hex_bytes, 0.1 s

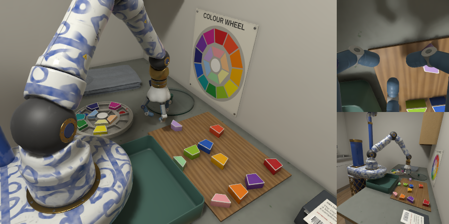R -24 545 765, 0 100 -1, 99 0 -15, 39, tips 0 -28 133, 24 14 132, -24 14 133. Base. Camera 614, 2 56 83, 100 -3 0

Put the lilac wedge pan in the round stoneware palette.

8358DC8447F67FF895B9F800800800800800800800800800800800800
